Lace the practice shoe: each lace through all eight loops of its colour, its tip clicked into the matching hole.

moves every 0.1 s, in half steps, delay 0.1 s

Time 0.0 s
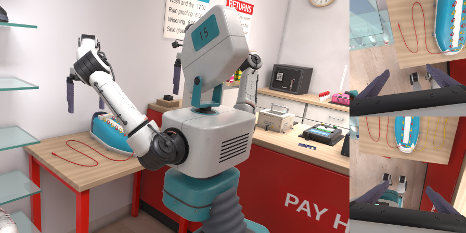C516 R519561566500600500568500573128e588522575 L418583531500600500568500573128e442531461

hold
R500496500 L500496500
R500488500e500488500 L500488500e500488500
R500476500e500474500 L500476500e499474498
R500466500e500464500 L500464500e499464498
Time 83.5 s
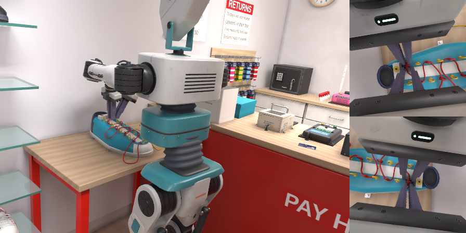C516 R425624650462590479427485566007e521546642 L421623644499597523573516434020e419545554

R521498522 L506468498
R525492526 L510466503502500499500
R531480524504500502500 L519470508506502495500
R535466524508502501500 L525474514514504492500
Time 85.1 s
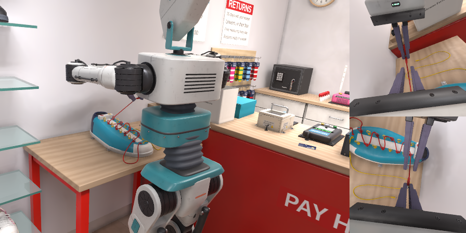C516 R457596671459591502430467563007e557528649 L448594660534563570570532436020e405547541

L524514532
L515518526
L507512512
hold
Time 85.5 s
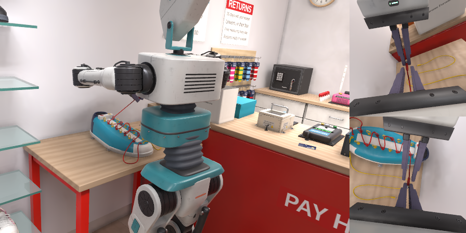C516 R457596671459591502430467563007e557528649 L453597666535561571570533437020e410551545

hold
L500500500500500500480
hold
hold
hold
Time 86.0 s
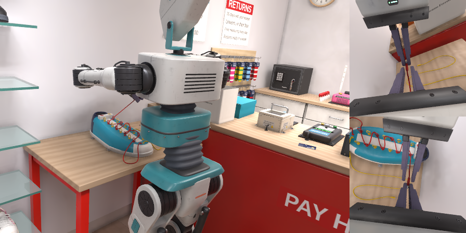C516 R457596671459591502430467563007e556528649 L453597666535561571570533437020e410551546

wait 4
R500500500500500500513
hold
hold
L500500500
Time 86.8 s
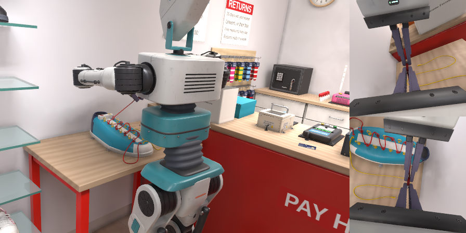C516 R457596671459591502430467563007e556528649 L453597666535561571570533437007e410551546

hold
R500500500
R501498502500502500510 L497500500
R509494508499510498500 L489500496498504507500
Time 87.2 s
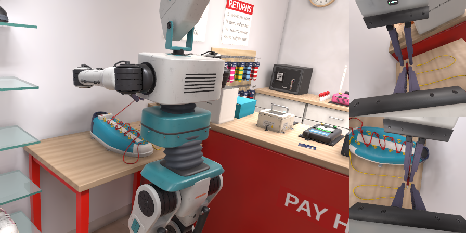C516 R457596671459591502430467563020e556528649 L453597666535561571570533437007e410551546

R518494517496518498500 L481498492495508516500
R524502525494526499500 L475496486494512525500
R529512526493534498500 L471498484493514530500
R530522523490536497500 L466500485493516530500e502464506
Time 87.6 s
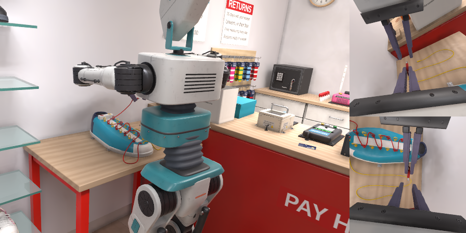C516 R460595674460592505439470573030e558528648 L449597664532567567562539432007e410548546

R526530521492534499500 L466500485492516529500e505468506
R524536519493534498500 L468498484492516529500
R525536516493534498500 L468498484493516530500
R522536516493536498500 L467500482491514532500
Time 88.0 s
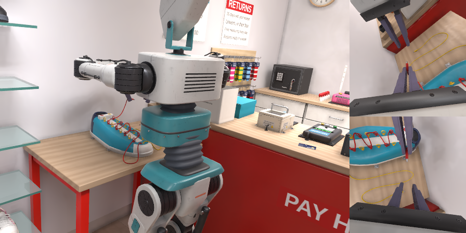C516 R466601679464593509460476588030e561529648 L442596661524577560543547423007e410542547

R521538514492536499500 L467500482491514532500
R518540514492534499500e496504501 L466498485493514530500
R518540514493534498500 L466498485493516530500
R514540512493534498500 L467500482493516530500
